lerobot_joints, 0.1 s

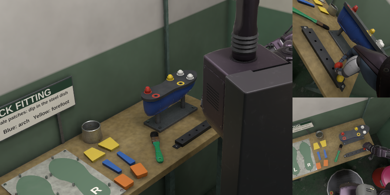R joints 90 52 -126 121 34 -32 55, 421 -112 54, 0 0 -100, 71 71 0, 8, tips 13 24 104, 13 54 105, 5 37 55, -8 34 50, -18 33 45. Torso joints 700. Base. Camera -838 569 959, 82 -28 -50, -35 -93 -5
{"j1.pos": 89.5, "j2.pos": 52.5, "j3.pos": -125.9, "j4.pos": 121.2, "j5.pos": 33.7, "j6.pos": -31.6, "j7.pos": 55.3, "grip.pos": 10, "thumb_x.pos": 12.5, "thumb_y.pos": 24.3, "thumb_z.pos": 103.9, "index_x.pos": 12.7, "index_y.pos": 53.7, "index_z.pos": 104.7, "middle_x.pos": 5.3, "middle_y.pos": 36.7, "middle_z.pos": 54.8, "ring_x.pos": -7.9, "ring_y.pos": 33.9, "ring_z.pos": 49.7, "little_x.pos": -17.6, "little_y.pos": 32.9, "little_z.pos": 44.8, "t1.pos": 700.3, "forward.pos": 0.0, "left.pos": 0.0, "turn_left.pos": 0.0}

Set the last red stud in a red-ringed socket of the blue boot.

{"j1.pos": 103.4, "j2.pos": 51.0, "j3.pos": -133.4, "j4.pos": 122.4, "j5.pos": 53.0, "j6.pos": -24.2, "j7.pos": 37.3, "grip.pos": 0, "thumb_x.pos": 13.6, "thumb_y.pos": 37.3, "thumb_z.pos": 100.1, "index_x.pos": 14.7, "index_y.pos": 41.5, "index_z.pos": 100.8, "middle_x.pos": 5.2, "middle_y.pos": 36.7, "middle_z.pos": 53.6, "ring_x.pos": -7.9, "ring_y.pos": 34.0, "ring_z.pos": 48.6, "little_x.pos": -17.6, "little_y.pos": 33.4, "little_z.pos": 43.8, "t1.pos": 697.4, "forward.pos": 0.0, "left.pos": 0.0, "turn_left.pos": 0.0}
